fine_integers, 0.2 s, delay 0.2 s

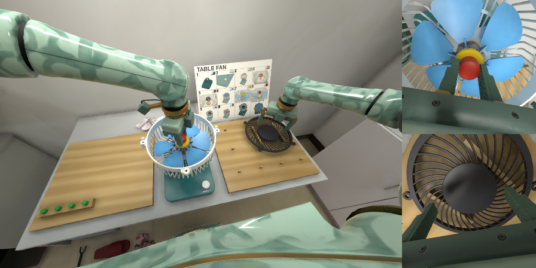R 479 -447 874, 0 0 -100, -62 -79 0, 110. L 414 -12 998, 0 0 -100, 90 -44 0, 30. Base. Camera 139 -17 1367, 59 -13 -79, -22 -98 0
47876,-44736,87355,-29653,10245,-7,10984,41419,-1182,99811,26576,16661,-9,3022,0,0,0

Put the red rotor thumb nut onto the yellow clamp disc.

47892,-44737,87341,-29654,10244,-1,10984,41395,-1093,99664,29672,10298,4,24,-5,11,4
